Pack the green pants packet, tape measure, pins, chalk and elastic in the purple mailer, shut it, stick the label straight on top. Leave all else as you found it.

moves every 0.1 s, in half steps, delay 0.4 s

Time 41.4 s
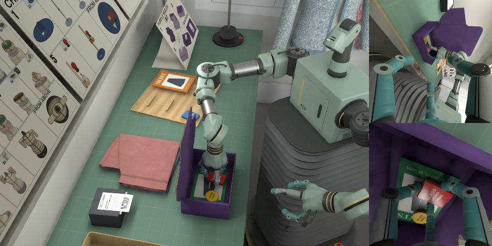C541 R525813527500600500593500464047t500471646i529516646m472516646e522742597 L575760459436553556430431485080t500548647i541476647m459476647e683734427

Rt500499500i501500500m499500500
R501490504t500497500i502501500m498501500
R501462504t500496500i502502500m498502500
R501426504t500495500i503503500m497503500
R504392510t500490500i507505500m493505500
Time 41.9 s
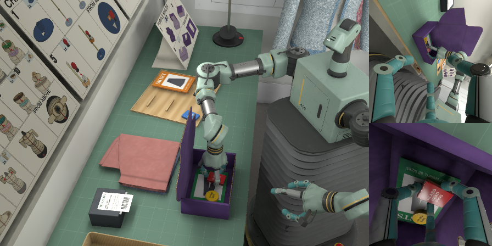C541 R525813527500600500593500464048t500471646i529516646m471516646e522742597 L575760459436553556430431485080t500548647i541476647m459476647e683734427

R509378522t500490500
R519394555t500493501
R530422591
R538452621
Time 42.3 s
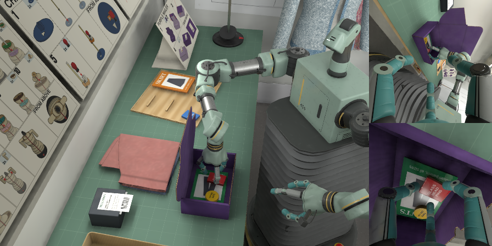C541 R525807527500600500593500464056t500466646i532518646m468519646e522739597 L575760460436553556430431485080t500548647i541476647m459476647e683734427

R538470637502502499500t500499500
R535482640
R529486642
R522492643500502500500
